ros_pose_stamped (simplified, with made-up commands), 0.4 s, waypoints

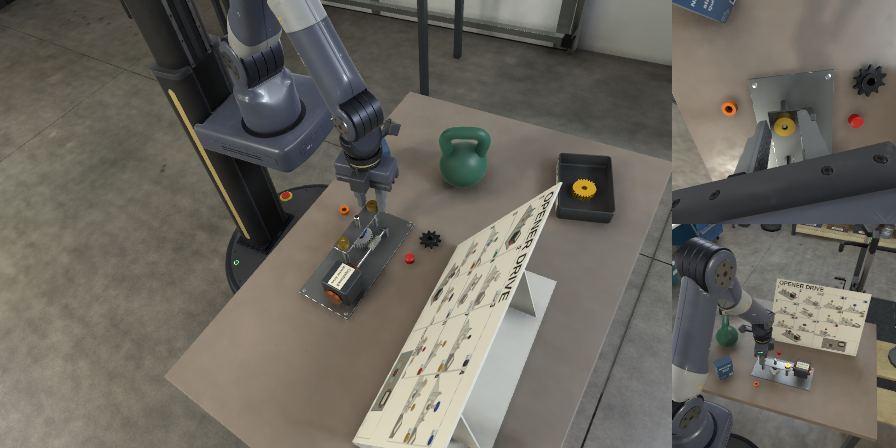R 405 -152 815, 0 -1 -100, 100 8 0, 33. Base. Camera 754 -677 1541, -42 48 -77, 86 48 -17
pose: {position: {x: 0.4048, y: -0.1517, z: 0.8148}, orientation: {x: 0.680, y: 0.733, z: -0.002, w: 0.002}}
gripper: {position: 0.0326}
base: {forward: 0.0000, left: 0.0000, turn_left: 0.000}

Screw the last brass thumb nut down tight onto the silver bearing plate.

pose: {position: {x: 0.4053, y: -0.1516, z: 0.8146}, orientation: {x: 0.680, y: 0.733, z: -0.002, w: 0.003}}
gripper: {position: 0.0019}
base: {forward: 0.0001, left: 0.0000, turn_left: 0.000}
